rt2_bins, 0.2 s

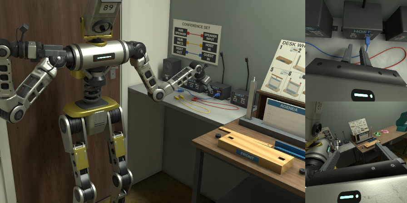R 266 -276 454, 30 95 -7, 95 -30 4, 110. L 111 747 77, -4 65 -76, 100 -3 -8, 23. Base. Camera 1496 -778 737, -74 58 -35, 61 80 3

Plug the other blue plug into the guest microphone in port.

0 128 128 128 128 128 128 0 91 118 128 127 143 104 202 128 128 128
